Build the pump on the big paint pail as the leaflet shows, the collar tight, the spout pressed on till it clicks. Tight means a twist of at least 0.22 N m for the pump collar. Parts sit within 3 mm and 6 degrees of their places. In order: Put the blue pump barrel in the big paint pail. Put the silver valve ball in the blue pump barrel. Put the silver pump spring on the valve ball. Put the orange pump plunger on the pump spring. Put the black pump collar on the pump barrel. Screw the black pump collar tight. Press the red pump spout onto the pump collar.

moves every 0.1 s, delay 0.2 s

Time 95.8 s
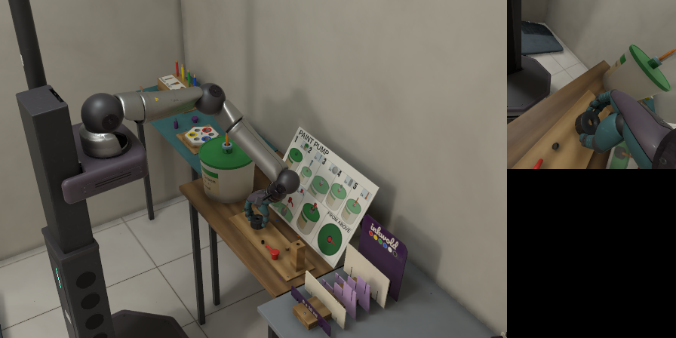C535 R499842665500600499425500566041t515518624i524574625m506574625r490540560l480539554e461739688

R480445542500460500500t500519496r500501498l500501499
R479447545500459501500
R478449547500460501500
R478451549500460501500t501519496r499501499l500501499e454470531
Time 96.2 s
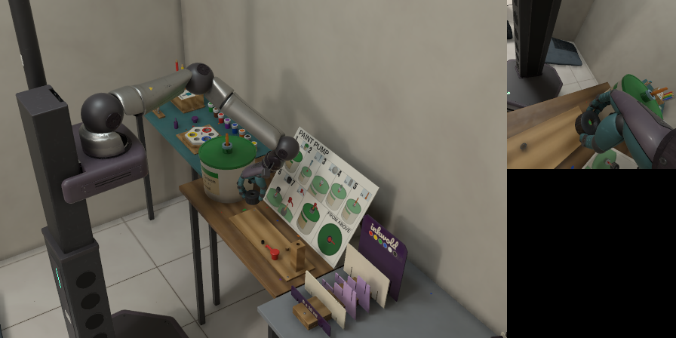C535 R495826676501600499407501536041t515518624i524574625m506574625r490541558l479539552e452731699

R478453550500460500500e455470527
R477455551500459500500e453472524
R477457552500459500500
R476459554499460500500
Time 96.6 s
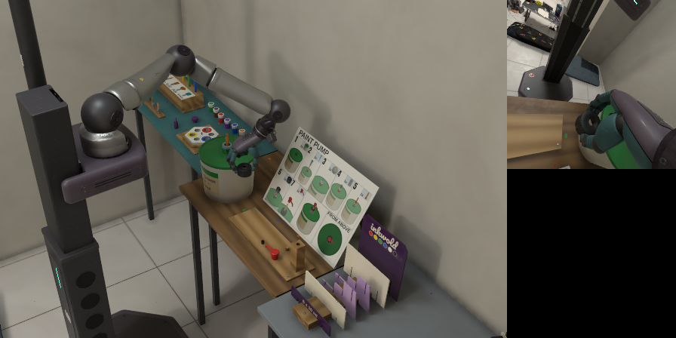C535 R487808694501600500401501485041t515518624i524574625m506574625r490542556l478541551e433719712

R476462554499461500500
R476465555500463500500
R478474550500469500500
R480485543500478501500
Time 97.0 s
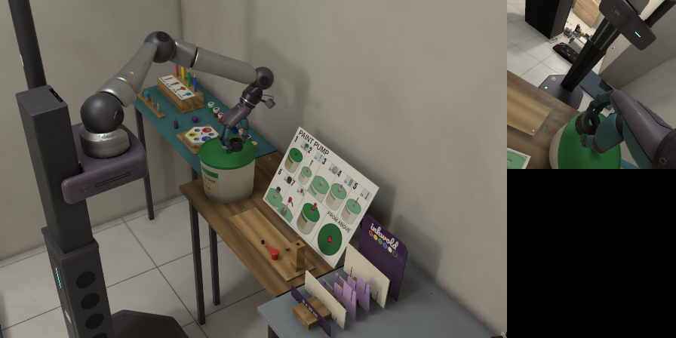C535 R480795712501600499418500443041t515518624i524574625m506574625r490542556l478541551e417713718

R486498530500488500500
R492507517
R496510507
R498508501
